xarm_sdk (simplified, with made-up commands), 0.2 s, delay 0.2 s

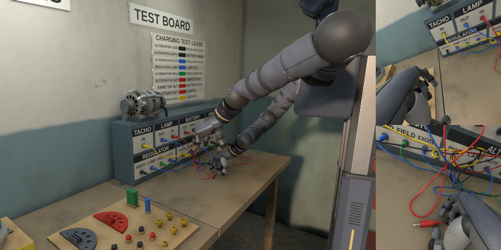R 454 36 12, 15 27 -95, 87 -50 0, 12, tips 17 28 106, 17 66 108, 7 43 74, -10 41 66, -22 39 60. L 398 332 238, 0 -21 -98, -100 -1 0, 42, tips 15 -8 118, 15 -85 118, 6 -44 75, -10 -40 66, -21 -39 59. Base. Camera 145 1113 496, 38 -90 -21, -92 -39 0
right.set_servo_cartesian([454.0, 36.2, 11.9, 179.9, -17.8, 60.2])
right.set_gripper_position(105)
right.move_thumb(17.3, 27.9, 106.3)
right.move_index(17.3, 66.3, 107.5)
right.move_middle(6.6, 43.3, 74.4)
right.move_ring(-9.8, 40.6, 65.5)
right.move_little(-21.6, 39.2, 59.8)
left.set_servo_cartesian([398.3, 331.6, 238.3, -179.9, -12.0, -89.7])
left.set_gripper_position(368)
left.move_thumb(14.6, -8.0, 117.8)
left.move_index(15.3, -85.4, 118.2)
left.move_middle(6.5, -43.8, 74.6)
left.move_ring(-10.0, -40.3, 65.8)
left.move_little(-21.2, -39.2, 59.4)
base.move(0.0, 0.0, 0.0)

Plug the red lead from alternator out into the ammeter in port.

right.set_servo_cartesian([453.7, 38.8, -2.5, 180.0, -17.8, 60.2])
right.set_gripper_position(107)
right.move_thumb(17.3, 27.8, 106.3)
right.move_index(17.2, 66.2, 107.5)
right.move_middle(6.6, 43.4, 73.8)
right.move_ring(-9.8, 40.6, 64.9)
right.move_little(-21.4, 39.3, 59.8)
left.set_servo_cartesian([398.4, 331.6, 238.4, -179.8, -12.0, -89.7])
left.set_gripper_position(364)
left.move_thumb(14.7, -8.0, 117.8)
left.move_index(15.1, -85.6, 117.8)
left.move_middle(6.5, -43.9, 74.2)
left.move_ring(-10.1, -40.6, 65.8)
left.move_little(-20.9, -39.1, 59.4)
